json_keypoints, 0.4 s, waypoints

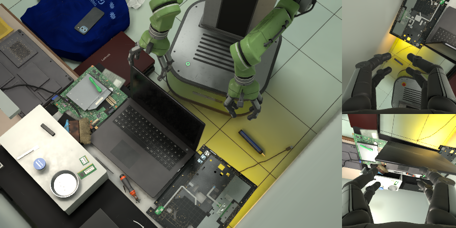R 423 -196 327, 32 -9 -94, 15 99 -4, 90, tips 18 -53 146, 18 53 147, -18 53 147, -18 -53 146. L 457 145 314, 24 22 -95, 12 -97 -20, 34, tips 18 25 147, 18 -25 147, -18 -25 147, -18 25 147. Camera 1099 86 1671, -37 -11 -92, -35 94 3
{"right": {"points": [384.9, -185.3, 439.8, 415.2, -250.5, 329.1, 431.4, -141.8, 324.2], "thumb": [18.4, -53.1, 146.5], "index": [18.4, 52.8, 146.6], "middle": [-18.4, 52.8, 146.6], "ring": [-18.4, -53.1, 146.5]}, "left": {"points": [429.1, 119.2, 427.5, 460.4, 119.4, 308.6, 454.2, 171.6, 319.1], "thumb": [18.4, 24.8, 146.8], "index": [18.4, -24.8, 146.9], "middle": [-18.4, -24.8, 146.9], "ring": [-18.4, 24.8, 146.9]}}

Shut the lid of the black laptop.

{"right": {"points": [342.7, -110.0, 377.2, 397.0, -186.0, 283.9, 428.5, -80.5, 281.3], "thumb": [18.4, -53.3, 146.4], "index": [18.4, 53.0, 146.1], "middle": [-18.4, 53.0, 146.1], "ring": [-18.4, -53.2, 146.1]}, "left": {"points": [466.8, 151.4, 353.9, 535.9, 158.1, 252.4, 521.2, 209.4, 260.1], "index": [18.4, -25.1, 147.0], "middle": [-18.4, -25.1, 147.0], "ring": [-18.4, 25.1, 147.0]}}
